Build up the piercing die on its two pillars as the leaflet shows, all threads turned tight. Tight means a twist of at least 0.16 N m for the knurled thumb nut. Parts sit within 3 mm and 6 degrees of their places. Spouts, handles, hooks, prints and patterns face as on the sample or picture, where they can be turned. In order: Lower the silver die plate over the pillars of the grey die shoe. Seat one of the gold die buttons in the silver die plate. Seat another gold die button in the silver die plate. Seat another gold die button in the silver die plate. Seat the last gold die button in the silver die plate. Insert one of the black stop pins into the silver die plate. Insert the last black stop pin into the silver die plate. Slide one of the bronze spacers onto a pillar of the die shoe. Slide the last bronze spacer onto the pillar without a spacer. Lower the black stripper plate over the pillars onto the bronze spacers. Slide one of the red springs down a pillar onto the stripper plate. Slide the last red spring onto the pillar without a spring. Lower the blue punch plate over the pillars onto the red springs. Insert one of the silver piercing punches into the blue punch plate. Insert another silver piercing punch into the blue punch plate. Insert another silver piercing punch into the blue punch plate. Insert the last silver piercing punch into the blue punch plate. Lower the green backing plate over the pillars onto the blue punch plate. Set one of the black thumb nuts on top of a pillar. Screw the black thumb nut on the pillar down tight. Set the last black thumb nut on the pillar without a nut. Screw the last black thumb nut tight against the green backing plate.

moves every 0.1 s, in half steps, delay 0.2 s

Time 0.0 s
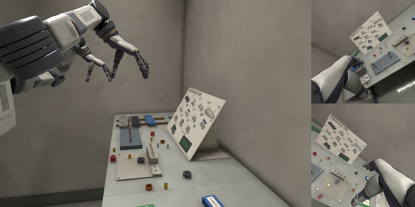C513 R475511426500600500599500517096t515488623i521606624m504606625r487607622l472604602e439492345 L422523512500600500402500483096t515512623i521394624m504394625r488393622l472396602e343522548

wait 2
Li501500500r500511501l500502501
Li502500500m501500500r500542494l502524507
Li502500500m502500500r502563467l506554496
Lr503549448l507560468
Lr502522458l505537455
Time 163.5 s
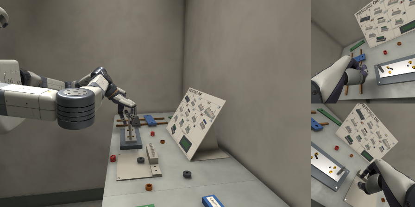C513 R467567469503600495598498522004t515533624i516560626m506543574r490540566l479539560e446528382 L446564533505600493408502461000t535435602i521458564m506459564r490462559l478462555e353544567

R487516616496504495500 L486500574505544503500
R486530614496504495500e470502621 L488498573504544501500e453474517
R488548607497504497500e464508610 L486500574506544500500
R488558600497504497500 L487500576507542502500
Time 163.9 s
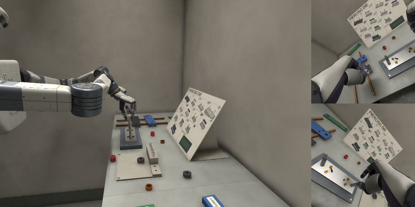C513 R465570491506599492598496519004t515533624i516560626m506543574r490540566l479539560e443528407 L444564547502600496401501488000t535435602i521458564m506459564r490462559l478462555e343540571

R490562585497502497500 L487500569507538502500
R491558570499502496500 L490500560505534503500
R496548541 L493500536503522501500
R498536520
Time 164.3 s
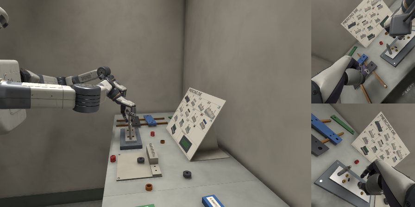C513 R463580508507599489598495518004t515533624i516560626m506543574r490540566l479539560e435532425 L441564560500600499401500513000t535435602i521458564m506459564r490462559l478462555e339538572

R501522502
hold
hold
hold
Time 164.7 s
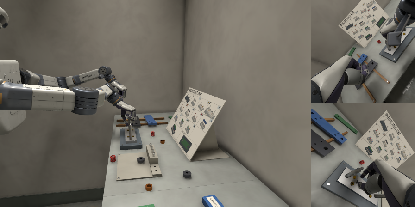C513 R463585510508599489598494517004t515533624i516560626m506543574r490540566l479539560e433535427 L441564562500600500402500518000t535435602i521458564m506459564r490462559l478462555e339537572

hold
hold
R500508500
R500516500
R500524500
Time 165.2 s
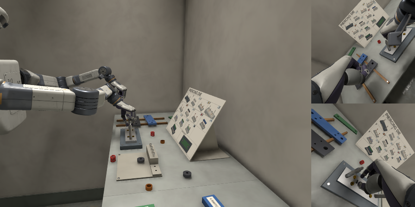C513 R463585510508599490598494517004t515533624i516560626m506543574r490540566l479539560e433535427 L441564562500600500402500518000t535435602i521458564m506459564r490462559l478462555e339537572

R500526500
R500520500
R501514502
hold
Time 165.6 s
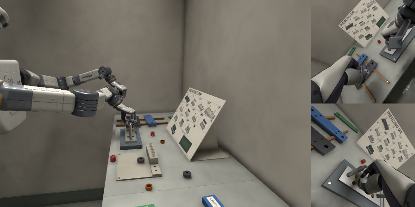C513 R463590510508599489598494517004t515533624i516560626m506543574r490540566l479539560e432537427 L441564562500600500402500518000t535435602i521458564m506459564r490462559l478462555e339537572

R500502500
hold
Rt500506500i500494500
hold
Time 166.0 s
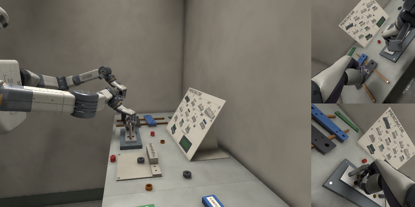C513 R463591510508599489598494517004t515533624i516560626m506543574r490540566l479539560e432538427 L441564562500600500402500518000t535435602i521458564m506459564r490462559l478462555e339537572

Rt500506500i501493500
Ri501494499
Rt501504498i501493498m500500499r500500499l500501499
Rt501508497i501491497m500500497r500500497l500500498
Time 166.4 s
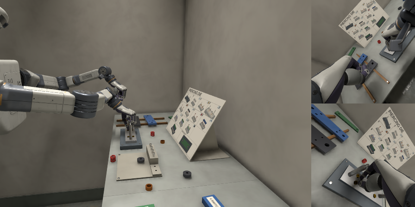C513 R463591510508599490598494517000t515537625i516555627m506543574r490540566l479539560e432537427 L441564562500600500402500518000t535435602i521458564m506459564r490462559l478462555e339537572

Rl501500497
Rt501510497i501492497m500500497r500500497l501500497
Rm500500497r500500497
R500498500m500500497r500500497l500500498
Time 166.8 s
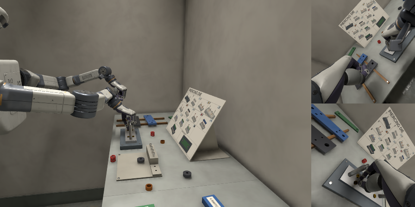C513 R463591510508599489598494517000t515538624i516554626m506543571r490540563l479539556e432538427 L441564562500600500402500518000t535435602i521458564m506459564r490462559l478462555e339537572

R500492500m500500497r500500497l500500498
R500482500
R501476496506508498500m500500497r500501498l500501498
R499476492511516496500
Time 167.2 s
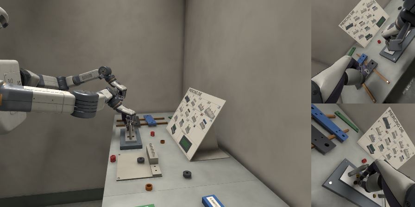C513 R463590510508599489598494517000t515538624i516554626m506543568r490540560l479539554e432537427 L441564562500600500402500518000t535435602i521458564m506459564r490462559l478462555e339537572

R501488483518526496500e510502484
R502496480522530495500m500501498r500501499l500501499e510506480
R501502479524534496500
R501502479526534496500
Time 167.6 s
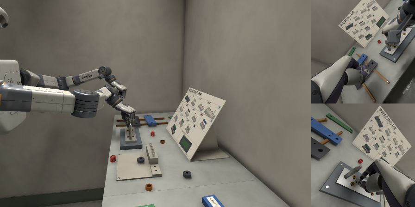C513 R463586508510600500600490500000t515538624i516554626m506544565r490541558l478541552e434537424 L441564562500600500402500518000t535435602i521458564m506459564r490462559l478462555e339537572

R501502479526534496500
R501502479525534494500
R501504479525536494500
R500504479525536494500e504508486
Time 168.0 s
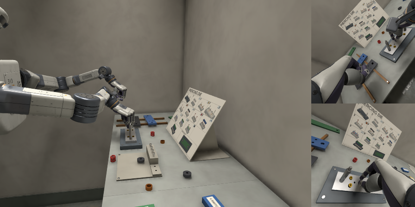C513 R463587504514598513597489479000t515538624i516554626m506545564r490542558l478541552e435541420 L441564562500600500402500518000t535435602i521458564m506459564r490462559l478462555e339537572

R500504479525534494500e507496489
R500502481523532495500e506498487
R501508485520526498500e501512491
R501512489514520498500
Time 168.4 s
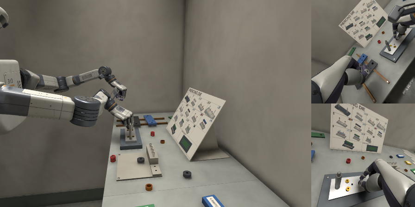C513 R464587501523594526588491454000t515538624i516554626m506545564r490542558l478541552e436542418 L441564562500600500402500518000t535435602i521458564m506459564r490462559l478462555e339537572

R500512494
R499504496502504499500
R500500500
hold
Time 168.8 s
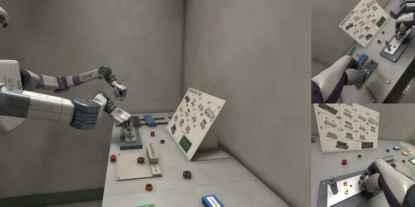C513 R464589500525592529585493447000t515538624i516554626m506545564r490542558l478541552e436544417 L441564562500600500402500518000t535435602i521458564m506459564r490462559l478462555e339537572

hold
R500504500501500502500
R502508499501500504500
R502508499
Rt502507498i501494498r500501499
Rt500502499i500498499r500501500
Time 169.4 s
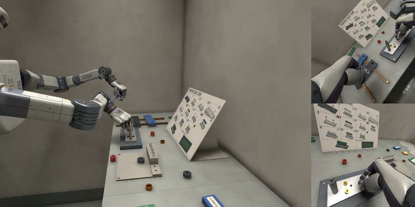C513 R464590500524593529585495447000t515538624i516554626m506545564r490542558l478541552e436545417 L441564562500600500402500518000t535435602i521458564m506459564r490462559l478462555e339537572

Rt500499500i500501500r500499500
Rt500497500i500503500r500499500
Rt500495500i499505500
Rt500489500i498512499m500501503r500499504l500499503
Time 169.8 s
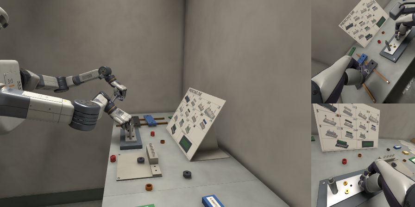C513 R464590500524593529585495447000t515537625i516555626m506545564r490542558l478541552e436545417 L441564562500600500402500518000t535435602i521458564m506459564r490462559l478462555e339537572

Rt500493500i499509500m500501504
Rm500500505
Ri500501500m500497505r500500502l500500502
Rm500498504r500500502
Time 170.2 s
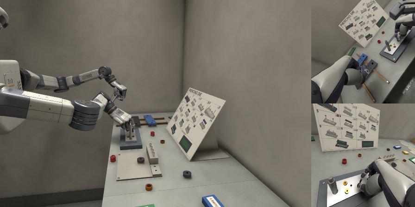C513 R464590500524593529585495447013t515528624i515566626m506545568r490540561l478540555e436545417 L441564562500600500402500518000t535435602i521458564m506459564r490462559l478462555e339537572

Rm500499504l500500502
Rr500500502
Rt500501500r500500502l501500502
Ri500499500m500501501r500500502l501499503
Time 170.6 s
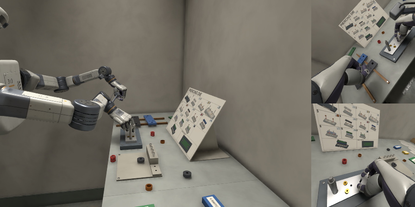C513 R464590500524593529585495447011t515528624i515566625m507543574r491540565l479539559e436545417 L441564562500600500402500518000t535435602i521458564m506459564r490462559l478462555e339537572

Rl500500501
Rl500500501
R500488500t500503499i500497499
R500468500t501508498i501493498m500500497r500500498l501500498e507476502
R501458502496496501500t500502500i500498500m499500500r499500500l501500500e511456503
R501468502486488502500t500504499i500496499m500500499r500500499l500500499e511450507
